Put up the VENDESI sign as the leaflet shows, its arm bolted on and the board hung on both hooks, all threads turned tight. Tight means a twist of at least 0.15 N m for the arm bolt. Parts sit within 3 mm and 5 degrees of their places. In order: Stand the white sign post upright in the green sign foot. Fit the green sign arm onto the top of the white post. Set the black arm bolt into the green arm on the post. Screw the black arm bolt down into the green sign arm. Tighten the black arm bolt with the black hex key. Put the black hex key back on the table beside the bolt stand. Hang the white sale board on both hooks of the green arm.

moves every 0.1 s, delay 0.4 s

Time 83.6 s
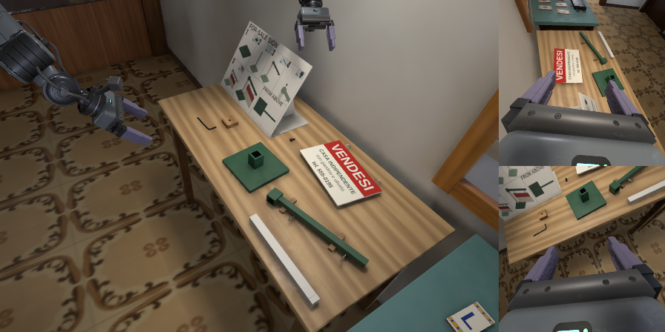C548 R434637408563573526530508405094e344543432 L559618486509555417401495487094e484557502

hold
B503498500
B509493501
B518487502
B528481503
B536475504
B543470505
B548466505
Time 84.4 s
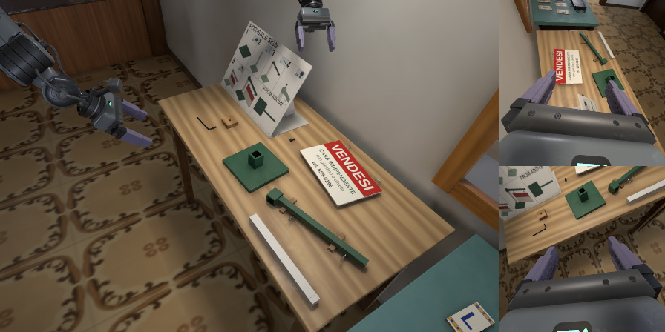C548 R434637406563573526530508405094e344543430 L559618484509556417401495486094e484557500

B551464506
B553463506
B553463506
B551464505
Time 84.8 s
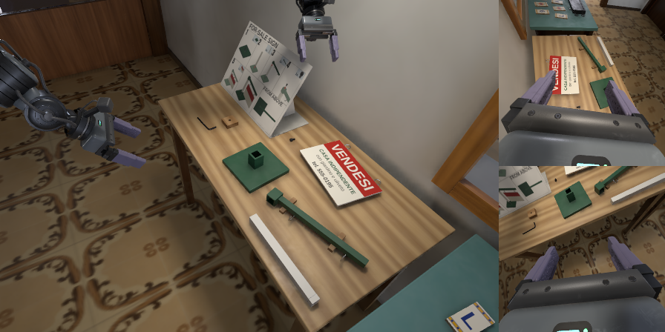C548 R434637385563573527531508405094e343543411 L558618465510555417401495485094e483557483

B548467505
B543470505
B537474504
B530479503
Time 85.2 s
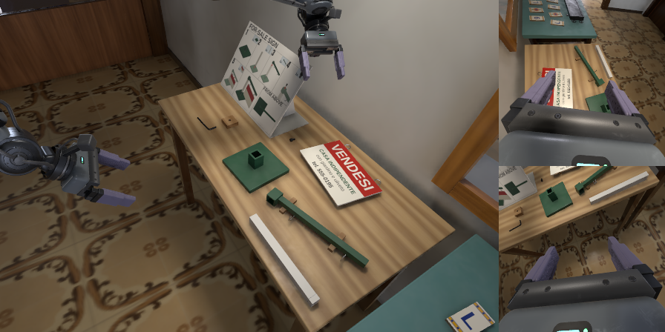C548 R435637357562573528533508406094e343543381 L557618439511555417401495483094e482557456

B521485502
B512492502
hold
hold
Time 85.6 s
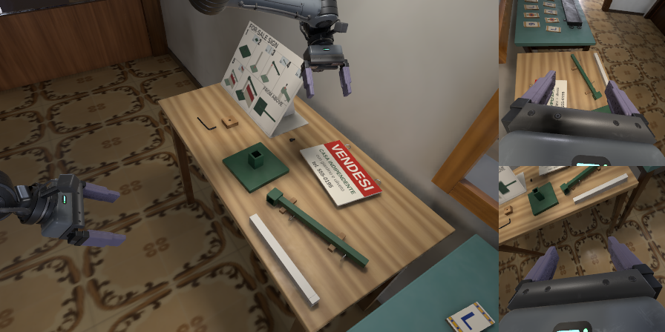C548 R435637335562573529534508406094e344543357 L556618419512555418402495482094e481557433

hold
hold
hold
hold
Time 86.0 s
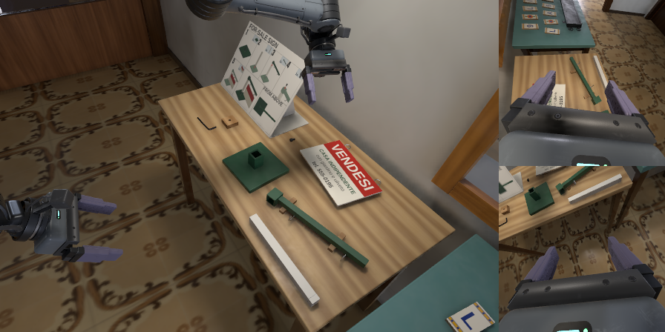C548 R436637330562573529535508407094e344543349 L556618414513555418402495482094e481557426

hold
R500504500e500504500 L500504500e500504500
R500511500e500511500 L500511500e500511500
R500519501e501518500 L500519500e501517500
R500524500e502522501 L500523500e502519499
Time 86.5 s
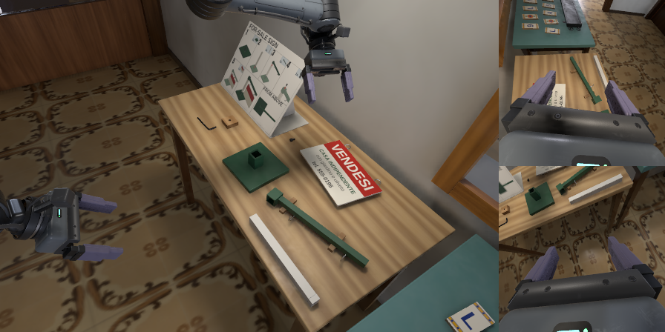C548 R436637330562573529535508407094e344543349 L556618414513555418402495482094e481557427

R500524500e502522501 L500524500e502519499
R500520500e500520500 L500521500e500520500
R500514500e497517499 L500514500e496523501
hold
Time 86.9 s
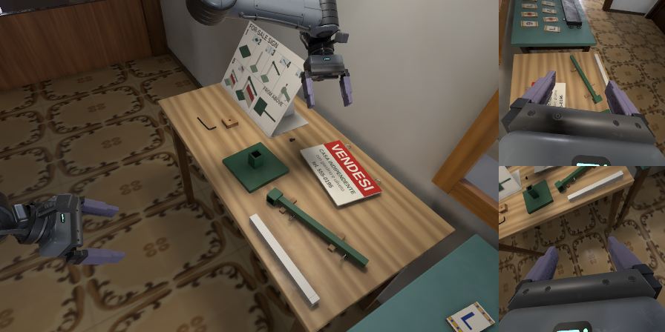C548 R436642330562573529535508407094e345547349 L556623414513556418402495482094e481561426

hold
hold
hold
hold
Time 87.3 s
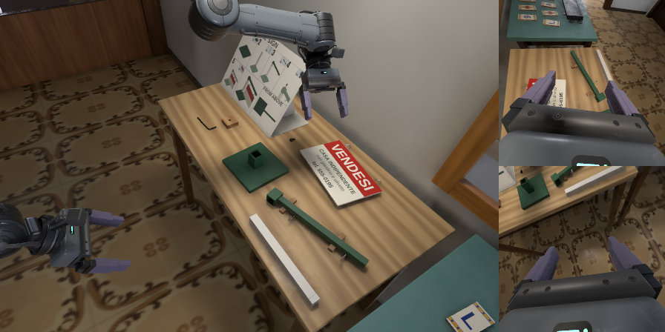C548 R436651330562573529535508407094e344556349 L556631414513555418402495482094e481570426

L500504503504500500460
L501507506508501501460
L501510509513502501460
L502513513517503500460
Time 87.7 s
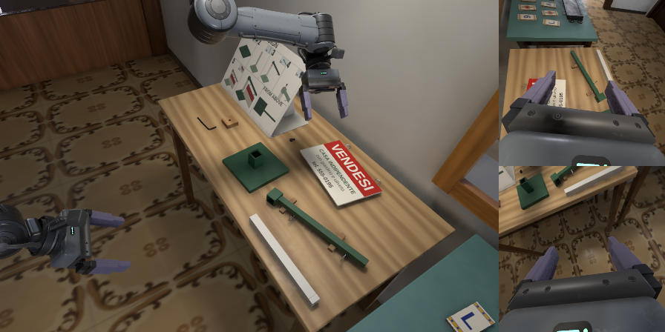C548 R436651330562573529535508407094e344557349 L556631414513555418402495482094e481571426

L502515514518505499460
L502515514518506499468
L502514515518506499500
L502514515517507499500
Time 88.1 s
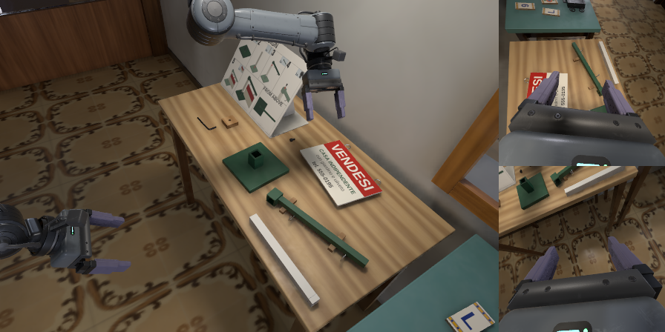C548 R436651330562573529535508407094e344557349 L557634417511565425402497483075e479573428

L503513514517509498500
L503512515517510498500
L502513515516510499500
L502513515515511500500e507514534
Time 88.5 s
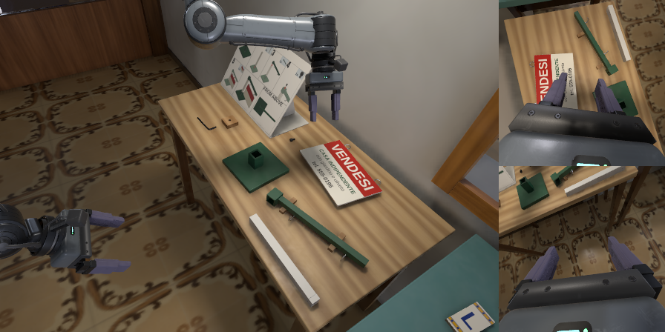C548 R436651330562573529535508407094e344557349 L558641423507583445400503491054e476581437

L502512514514512500500e509511534
L502512514514513500500e513508530
L502512514513513500500
L502511514512514501500
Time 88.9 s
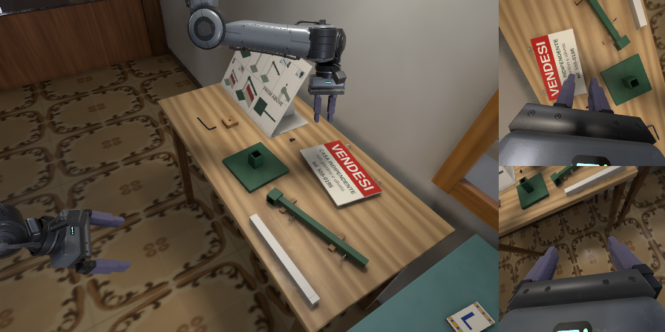C548 R436651330562573529535508407094e344557349 L559647430504594467400506507028e478588451

L502511514512515502500
L503512515511515502500
L503512514509516502500
L502511513507520502500
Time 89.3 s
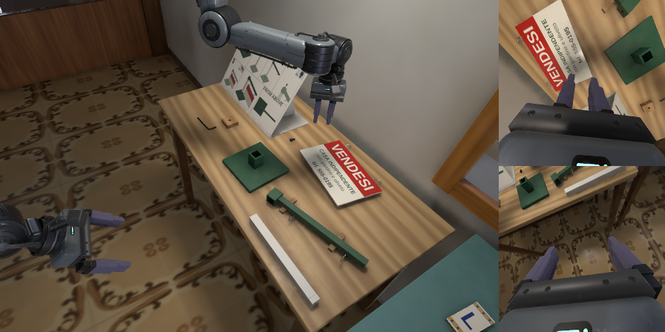C548 R436651330562573529535508407094e344557349 L560652436500599488404503527028e483592465

L502506508503532503500
L500502503499545504500
L500500500498551504500
L500500500498553504500
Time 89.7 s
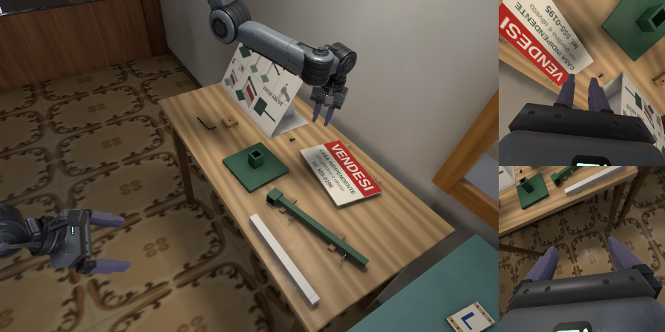C548 R436651330562573529535508407094e344557349 L562657442497600505413495549028e490592472

L501500500497553505500
L500500500498552505500
L500500499498552504500
L499500500498552505500
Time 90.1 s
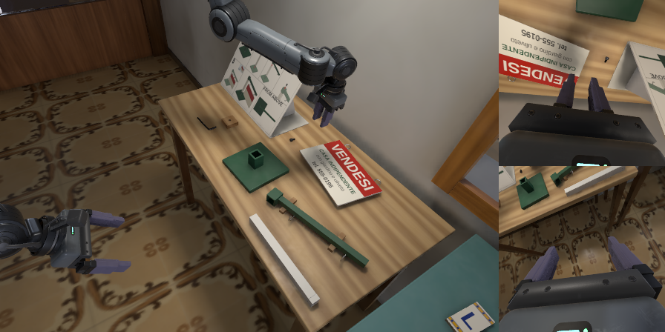C548 R436651330562573529535508407094e344557349 L562659444496600509458490590028e488593477

L499500500497552505500
L500500499497552505500
L500500500498552505500
L501500500498553504500
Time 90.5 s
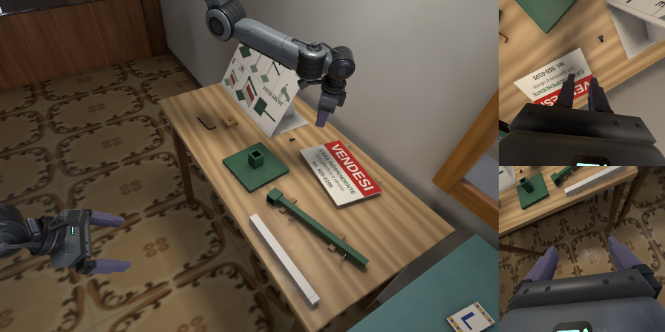C548 R436651330562573529535508407094e344557349 L562659444497600509537492593028e486594480

L501500500498553504500
L499501501498550504500
L495504505498536504500
L491509509499522503500
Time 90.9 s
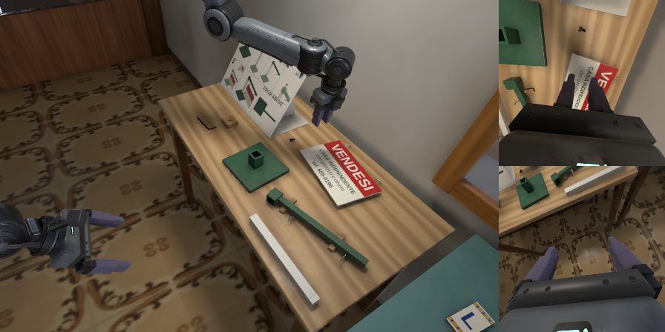C548 R436651330562573529535508407094e344557349 L562659444496600509593500538028e485594481

L488512511499517501500
L486513512499517501500
L486514513499518502500
L487515512499518502500
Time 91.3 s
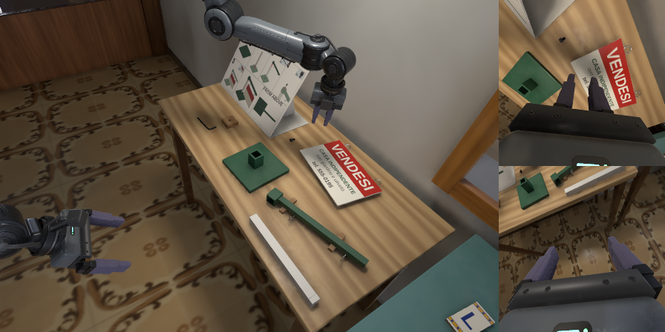C548 R436651330562573529535508407094e344557349 L561660445496600509595506469028e484594482

L487516512500518502500
L487516512499518501500
L487516513499519501500
L487517512499519502500e493500512
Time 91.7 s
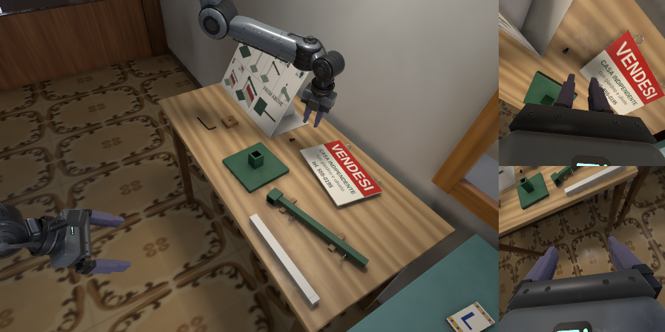C548 R436651330562573529535508407094e344557349 L556665451497600509583508444028e480595486

L488520511499518502500
L488522511499517502500
L491520509500514501500
L494517506500510501500
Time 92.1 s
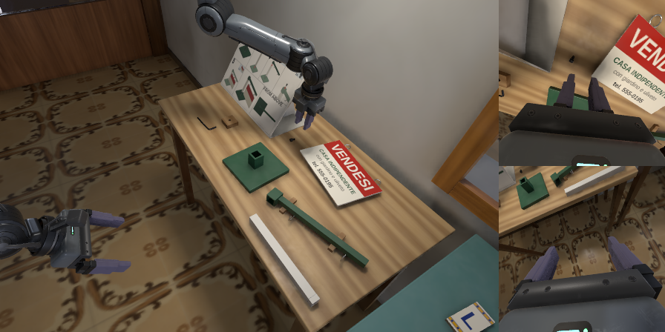C548 R436651330562573529535508407094e344557349 L550672456497600509563509423028e477595492

L497510503500505500500
hold
L500500500
hold
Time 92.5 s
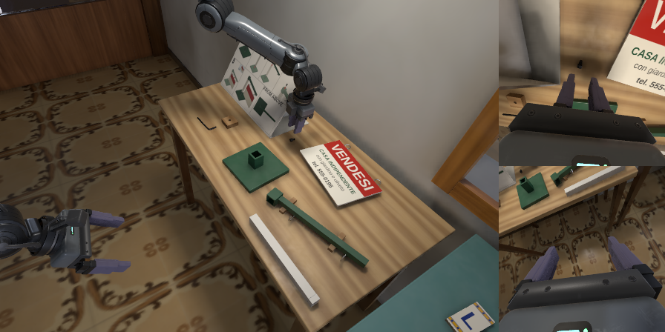C548 R436651330562573529535508407094e344557349 L546682461496600509541510409028e477594498

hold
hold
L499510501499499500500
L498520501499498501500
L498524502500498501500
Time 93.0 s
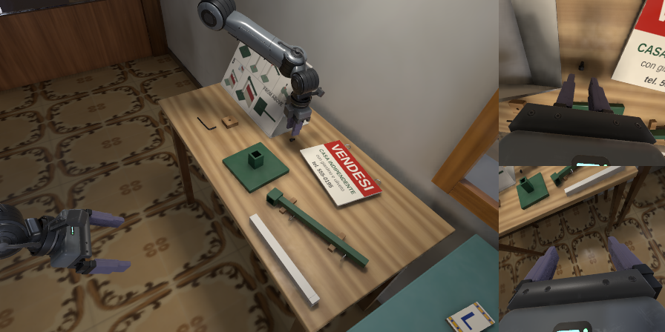C548 R436651330562573529535508407094e344557349 L545684462497600509537510408028e478594499

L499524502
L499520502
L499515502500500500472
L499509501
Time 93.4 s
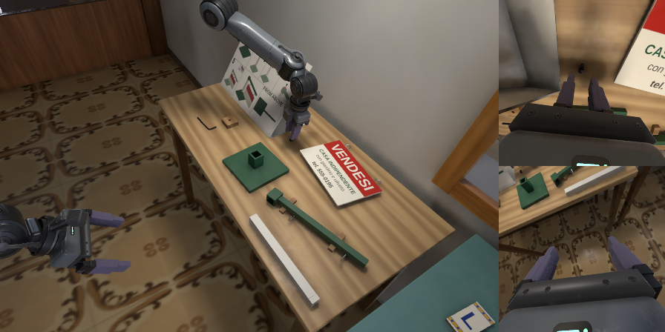C548 R436651330562573529535508407094e344557349 L544690462496600509539510408028e480594499

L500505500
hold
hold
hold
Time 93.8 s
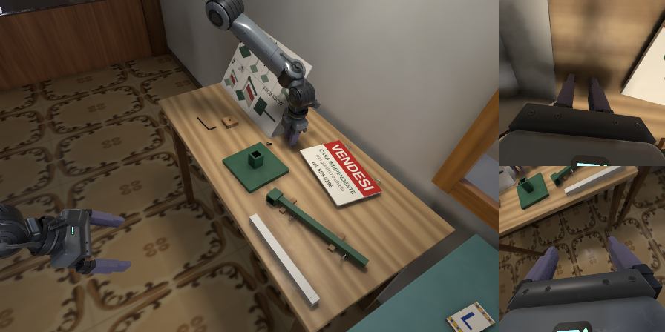C548 R436651330562573529535508407094e344557349 L544698463495600509539510409028e484593498

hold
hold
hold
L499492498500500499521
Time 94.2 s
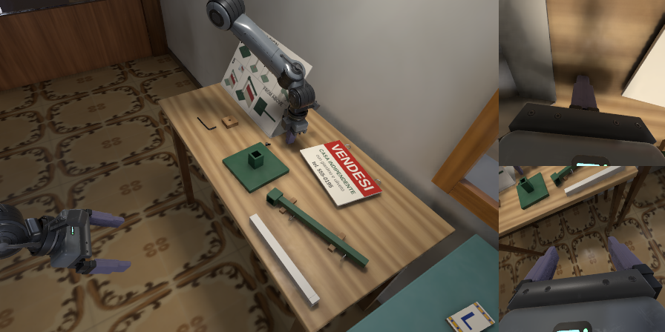C548 R436651330562573529535508407094e344557349 L544699463495600509539510409000e485593498

L497484495499501499500
L487478492498503500500e476503506
L476475491498506499500e466503509
L466481491497510499500
L462489492495512498500
L469496495495511498500
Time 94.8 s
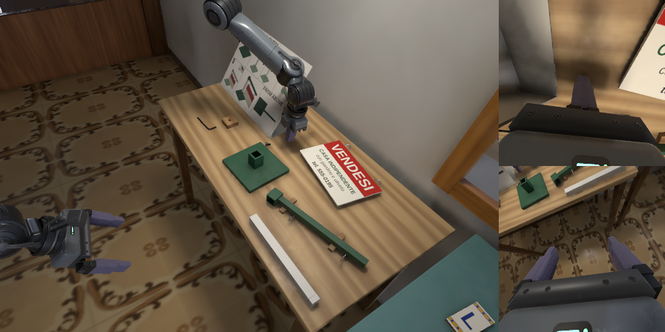C548 R436651330562573529535508407094e344557349 L543694462497600508538508408000e483593499

L478500497496509499500
L490500498
L497500499500502500500
hold
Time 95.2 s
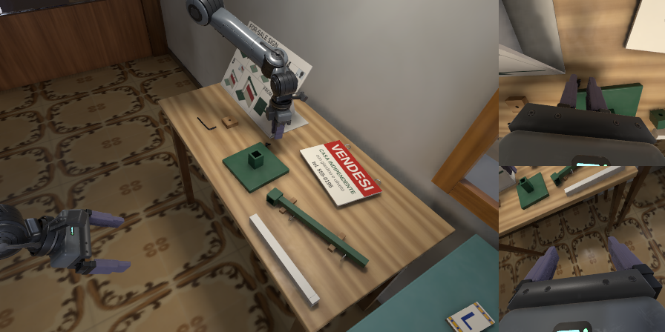C548 R436651330562573529535508407094e344557349 L528687459500600502524502403021e468593506

hold
hold
hold
L500508501
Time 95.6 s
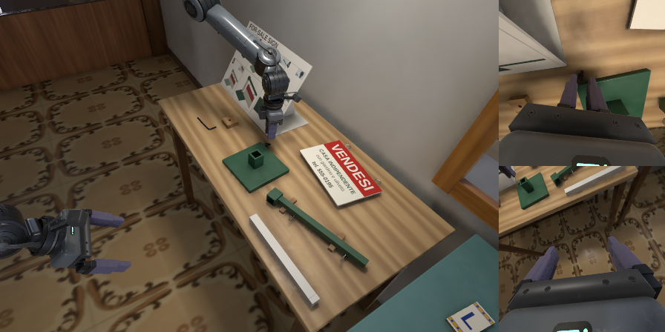C548 R436651330562573529535508407094e344557349 L524687458500600500518500402021e465592511

L500516502
L501519502
L500519502
L500517501
L500513500
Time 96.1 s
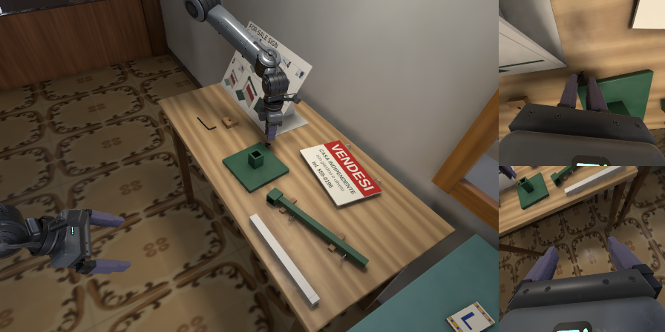C548 R436651330562573529535508407094e344557349 L524689458500600500518500402021e466592511

L501508499
L500505500
hold
L500501500
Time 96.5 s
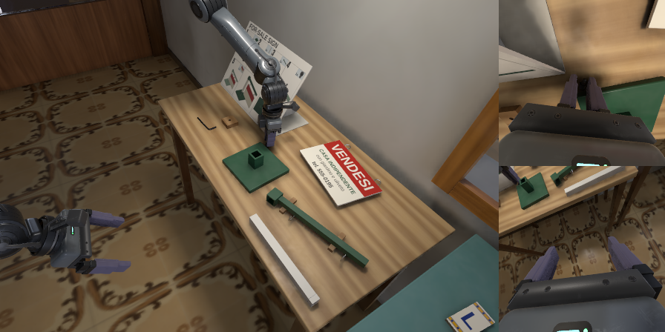C548 R436651330562573529535508407094e344557349 L524697459500600500518500402021e470592510

L500500500499500500479
L500500500
L499501500
hold
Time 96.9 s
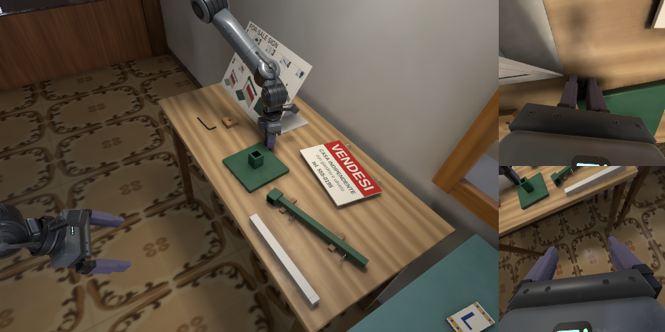C548 R436651330562573529535508407094e344557349 L524699459500600500518500402021e472593509

hold
hold
hold
hold
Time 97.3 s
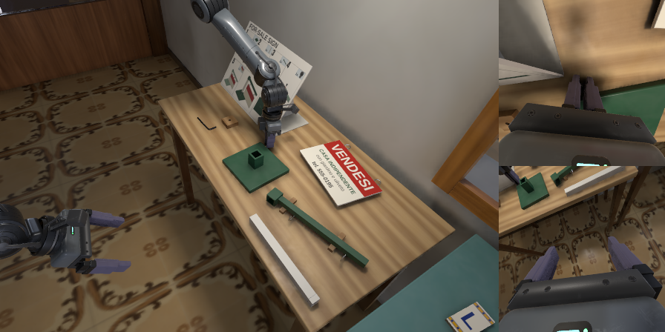C548 R436651330562573529535508407094e344557349 L524699459500600499518499402012e472592509

L504499499
L510498497
L518498495e510503489
L522499494e513503486
L517501495
L509502498501500500510
L503502500501500500509
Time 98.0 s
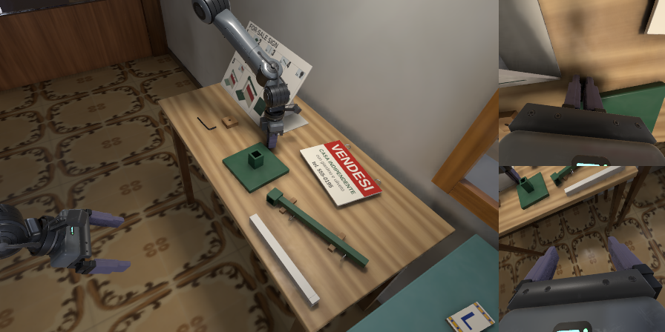C548 R436651330562573529535508407094e344557349 L527699458500600499518499402012e473593508

L501501500500500500500
hold
hold
hold
